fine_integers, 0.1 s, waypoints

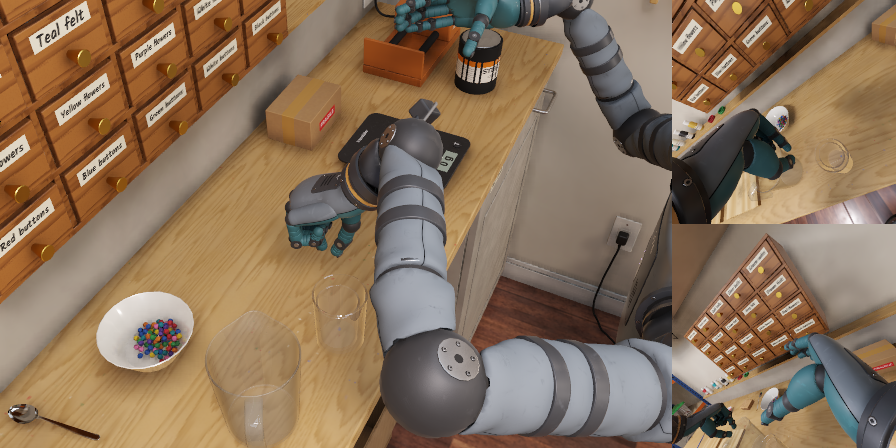R 470 -217 372, 26 95 -19, 96 -23 14, 96, tips 15 -12 123, 21 106 124, 4 106 125, -13 107 122, -28 104 102. L 474 111 243, 0 0 -100, -100 -4 0, 0, tips 15 -33 124, 17 -54 126, 6 -43 74, -10 -40 66, -21 -39 60. Camera 179 647 883, 33 -63 -70, -89 -45 -1
46975,-21693,37207,-14957,-13286,-13811,9600,1494,-1202,12307,2111,10563,12425,395,10632,12533,-1255,10667,12163,-2815,10435,10224,47448,11120,24261,-22670,21740,-3,49,1534,-3308,12438,1674,-5393,12624,628,-4322,7427,-1022,-4038,6606,-2124,-3852,5971

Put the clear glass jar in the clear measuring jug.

46955,-21635,37225,-14962,-13294,-13815,9600,1492,-1200,12307,2112,10562,12425,393,10631,12533,-1256,10666,12164,-2816,10434,10224,47443,11102,24213,-22648,21763,9,38,1527,-3508,12436,1722,-5117,12548,626,-4324,7440,-1042,-4005,6628,-2091,-3855,5977
